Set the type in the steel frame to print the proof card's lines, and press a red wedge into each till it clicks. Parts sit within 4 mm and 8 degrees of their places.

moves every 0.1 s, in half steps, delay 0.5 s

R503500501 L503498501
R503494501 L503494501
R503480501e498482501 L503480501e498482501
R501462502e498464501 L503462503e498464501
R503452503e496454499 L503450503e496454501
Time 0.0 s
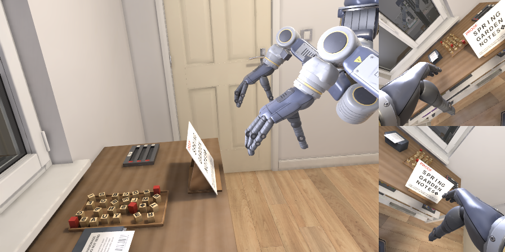C520 R550571486500600500401500511096t515488623i521606624m504606625r487607622l472604602e612565437 L542571394500600500599500489096t515512623i521394624m504394625r487393622l472396602e596559329

R503450503e493454498 L503450503e494454500
R503454503e496456499 L503454501e496456499
R503460501e500460500 L501460502e500460500
R503470501e509466501 L501468502e507466502
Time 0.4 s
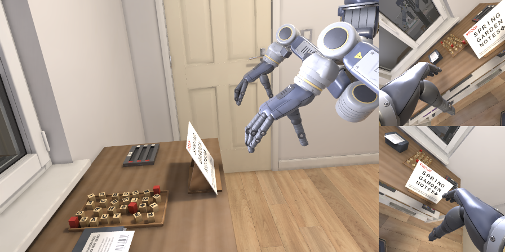C520 R550568486500600500401500511096t515488623i521606624m504606625r487607622l472604602e611563437 L542567394500600500599500489096t515512623i521394624m504394625r487393622l472396602e596558329

R503484501e509480501 L503484501e509480501
hold
hold
hold
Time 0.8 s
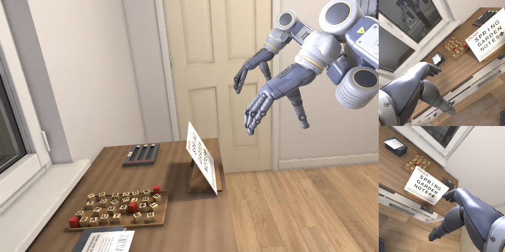C520 R550557486500600500401500511096t515488623i521606624m504606625r487607622l472604602e611551437 L542556394500600500599500489096t515512623i521394624m504394625r487393622l472396602e595546329

hold
hold
B502500496
B506501487
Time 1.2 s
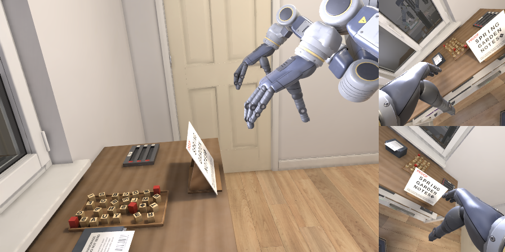C520 R550555486500600500401500511096t515488623i521606624m504606625r487607622l472604602e612549437 L542554394500600500599500489096t515512623i521394624m504394625r487393622l472396602e597543330

B511501477
R497502503 B516502468
B520502459
B524502450
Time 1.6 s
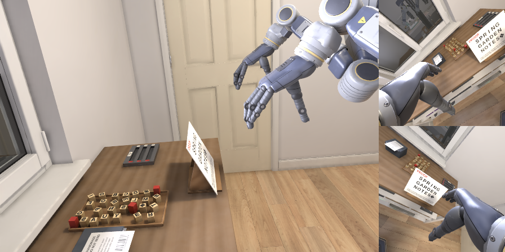C520 R550555487500600500401500511096t515488623i521606624m504606625r487607622l472604602e612549437 L542554394500600500599500488096t515512623i521394624m504394625r487393622l472396602e596543330

B528502443
B531502436
B534502431
B536502426
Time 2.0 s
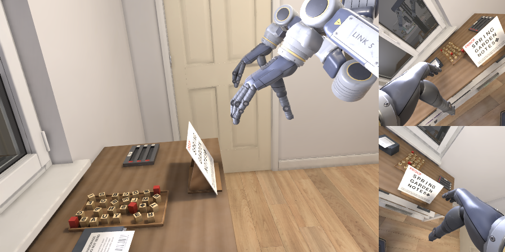C520 R549555496500600500402500521096t515488623i521606624m504606625r487607622l472604602e605549441 L532554404500600500598500479096t515512623i521394624m504394625r487393622l472396602e580543335

B538502423
B539502421
B539502420
B538502420
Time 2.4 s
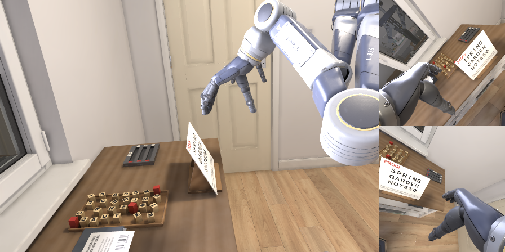C520 R549555512500600500407500536096t515488623i521606624m504606625r487607622l472604602e597549447 L518554425500600500593500464096t515512623i521394624m504394625r487393622l472396602e557543346

B538502422
B537502425
B535502429
B532502434
